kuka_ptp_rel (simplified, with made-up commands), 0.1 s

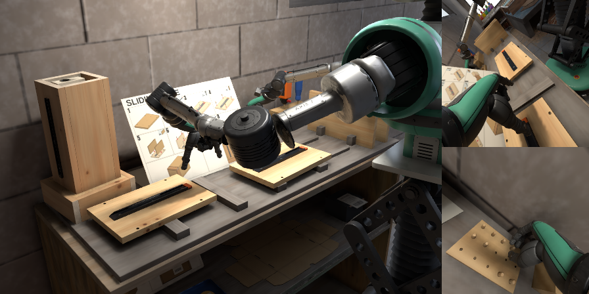R joints 73 18 -86 33 66 -39 26, 707 -223 876, 0 0 -100, 100 -4 0, 13, tips 15 33 124, 24 60 125, 6 61 125, -10 40 66, -22 39 60. L joints 51 54 -44 77 102 -91 -85, 472 299 971, 0 0 -100, 16 99 0, 72, tips 15 13 123, 15 -106 124, 6 -44 74, -10 -40 66, -21 -39 59. Torso joints 341. Base. Camera -309 1041 1454, 64 -67 -38, -73 -68 -3

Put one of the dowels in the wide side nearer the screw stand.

R: PTP_REL {A1 0.00, A2 0.03, A3 0.00, A4 0.05, A5 -0.01, A6 0.00, A7 0.03}
R: GRIP(11.8)
R: SET_thumb({thumb_x 0.0, thumb_y 2.1, thumb_z 0.0})
R: SET_index({index_x 0.1, index_y -2.2, index_z 0.0})
R: SET_middle({middle_x 0.0, middle_y -1.7, middle_z -0.5})
